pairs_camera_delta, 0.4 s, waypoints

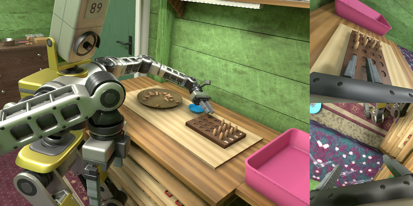R -102 166 523, -6 90 43, 23 -41 88, 110. L 284 42 1250, 40 74 -54, -79 -2 -62, 25. Base. Camera 636, 6 -90 -43

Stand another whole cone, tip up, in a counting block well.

R: position x=+0 y=+0 z=+0 | L: position x=-73 y=-30 z=+37 rotation rx=-5.3 ry=-29.3 rz=+20.3 | base forward=+0 left=+0 turn_left=+0.0
